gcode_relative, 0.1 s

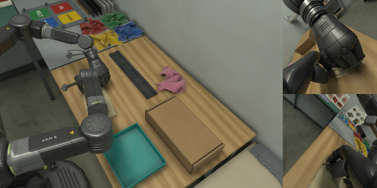R 429 114 26, 0 5 -100, 0 100 5, 0, tips 16 43 122, 20 58 125, 3 56 125, -13 52 122, -28 54 109. L 519 113 25, 0 -8 -100, 0 100 -8, 0, tips 15 -44 122, 19 -58 126, 4 -57 125, -13 -52 122, -28 -53 109. Base. Camera 278 -651 841, 36 55 -76, 84 -55 0

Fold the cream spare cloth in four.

T1 G91 G1 X-0.2 Y-2.3 Z9.6 A-0.4 B-0.1 C0.0 S0.0
T2 G91 G1 X-0.3 Y-3.0 Z9.7 A0.4 B-0.1 C0.0 S0.0
